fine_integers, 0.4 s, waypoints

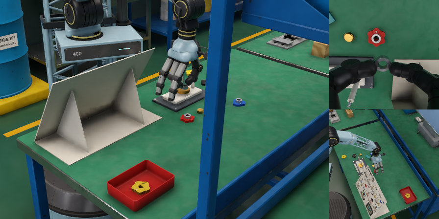R 627 241 993, 1 -2 -100, 43 -90 3, 18, tips 0 -23 158, 30 95 176, 0 18 160, -30 94 176. Base. Camera 1905 -309 1640, -83 31 -47, 34 94 2
62723,24060,99269,30367,6951,144,1773,0,-2303,15844,3034,9469,17604,0,1800,16044,-3034,9440,17591,0,0,0

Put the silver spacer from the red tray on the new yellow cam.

49787,31114,101896,30164,7880,-46,294,0,-1413,15330,3034,9478,17596,0,309,15249,-3034,9449,17583,11,0,4
